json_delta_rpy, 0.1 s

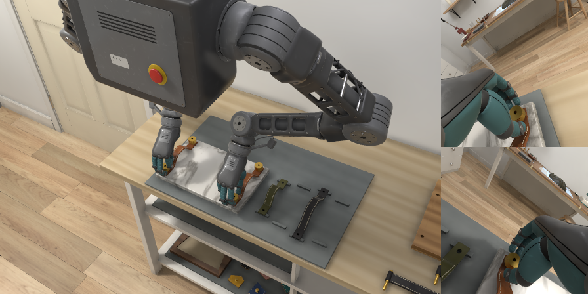R 72 -125 56, 0 1 -100, -100 -1 0, 30, tips 15 25 124, 23 69 125, 6 70 126, -10 41 63. L 70 132 55, 1 0 -100, 97 23 1, 30, tips 15 -24 124, 24 -69 125, 6 -69 125, -10 -40 65. Base. Camera -665 -621 1094, 59 43 -69, 54 -84 -6

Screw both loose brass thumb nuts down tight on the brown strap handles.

{"right": {"position": {"x": 0.5, "y": 0.0, "z": -0.1}, "rotation": {"roll": -0.1, "pitch": -0.2, "yaw": 12.6}}, "left": {"rotation": {"roll": -0.1, "pitch": 0.1, "yaw": 13.0}}}
